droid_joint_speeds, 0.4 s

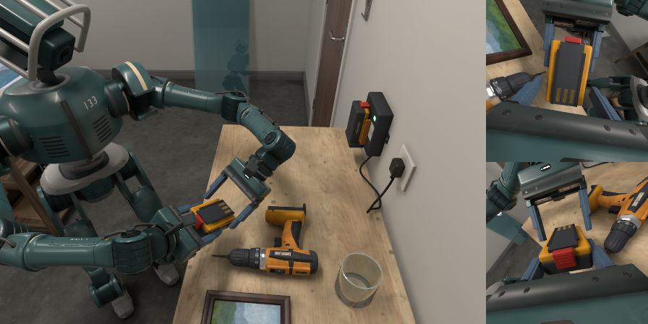R joints 78 4 -67 51 -59 72 -45, 537 130 121, -23 84 -49, 94 7 -34, 72. L joints 76 44 -64 70 125 -89 125, 532 181 119, -15 -77 -62, -97 -3 26, 90. Torso joints 324. Camera 962 -82 695, -60 47 -65, 64 77 -3

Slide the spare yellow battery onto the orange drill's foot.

[-0.09, 0.17, 0.03, 0.30, 0.04, -0.19, 0.31, 0.44, 0.16, 0.02, 0.01, -0.23, -0.08, -0.20, -0.02, 0.42, 0.000]
